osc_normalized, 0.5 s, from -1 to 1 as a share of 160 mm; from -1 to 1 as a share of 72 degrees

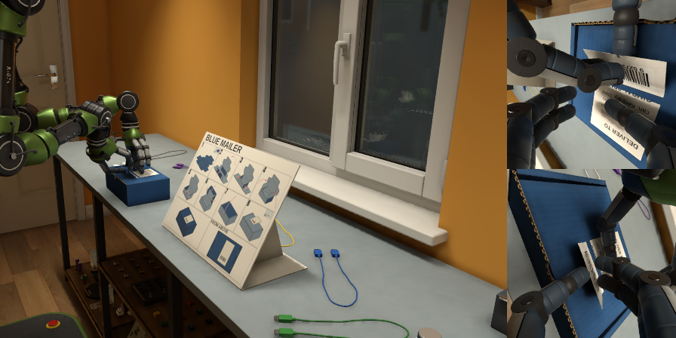R 399 -11 103, 69 25 -68, 72 -26 65, 6, tips 0 -10 144, 12 12 146, -12 13 146. L 456 -26 104, -1 -72 -70, 0 70 -72, 30, tips 0 23 145, 12 -24 147, -12 -24 147. Base. Camera -101 -1456 533, 56 78 -28, 82 -57 2

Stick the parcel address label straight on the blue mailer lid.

[-0.042, -0.002, 0.003, 0.000, 0.000, 0.000, 0.97, 0.000, 0.006, -0.002, 0.000, 0.000, 0.000, 0.000, 0.000, 0.000, -0.001, 0.000, -0.005, 0.000, 0.000, 0.000, 0.11, 0.000, 0.018, -0.001, 0.000, 0.000, 0.000, 0.000, 0.000, 0.000, 0.000, 0.000, 0.000]
